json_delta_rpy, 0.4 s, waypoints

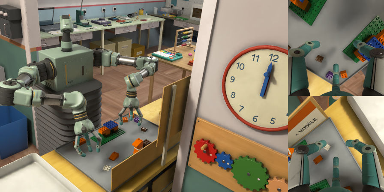R 568 -276 934, 48 -6 -88, -80 -45 -40, 59, tips 0 -37 147, 33 19 147, -33 19 147. L 488 87 905, 15 -12 -98, -36 -93 6, 93, tips 0 59 147, 48 -28 147, -43 -25 146. Base. Camera 1359 -930 1723, -55 71 -44, 76 64 8

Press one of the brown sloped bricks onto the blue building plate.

{"right": {"position": {"x": -0.1, "y": 0.0, "z": 0.3}, "rotation": {"roll": 0.5, "pitch": 0.3, "yaw": -0.2}, "grip": 0.41, "thumb": {"thumb_x": 0.0, "thumb_y": 0.0, "thumb_z": -0.1}, "index": {"index_x": -0.3, "index_y": -0.3, "index_z": -0.1}, "middle": {"middle_x": 0.1, "middle_y": 0.4, "middle_z": 0.5}}, "left": {"position": {"x": 38.2, "y": 32.2, "z": -10.0}, "rotation": {"roll": 6.4, "pitch": -4.4, "yaw": -8.5}, "grip": 0.56, "thumb": {"thumb_x": 0.0, "thumb_y": -7.3, "thumb_z": 0.0}, "index": {"index_x": -6.3, "index_y": 3.8, "index_z": 0.0}, "middle": {"middle_x": 6.2, "middle_y": 3.7, "middle_z": 0.0}}}
